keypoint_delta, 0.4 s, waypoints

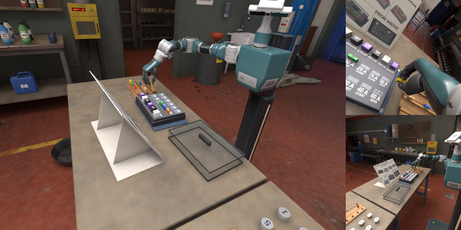R -113 431 1046, 1 100 0, -89 1 -45, 4, tips 14 35 124, 24 54 126, 6 55 125, -10 42 57, -22 42 51. Base. Camera 545, 3 53 85, 100 -5 0

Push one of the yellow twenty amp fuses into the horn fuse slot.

R539503416496501498504501502t502513496i498493497m500494497r501500501l501499500 B500500500
